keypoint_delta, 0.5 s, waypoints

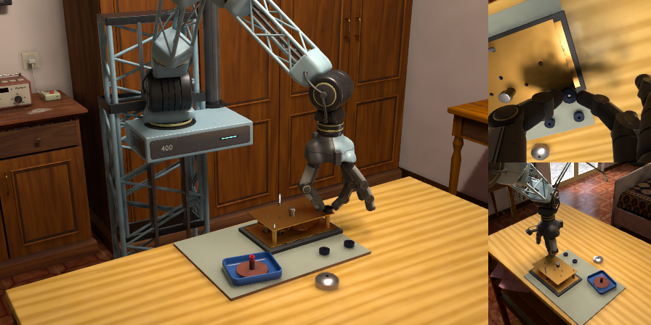R 196 612 1348, 1 100 1, 98 -1 18, 17, tips 0 -21 175, 30 98 175, 0 19 177, -30 96 176. Camera 699, 0 35 94, 100 1 0

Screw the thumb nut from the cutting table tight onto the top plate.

R499501500518499508484500491t500503500i500508495m500495499r500511494
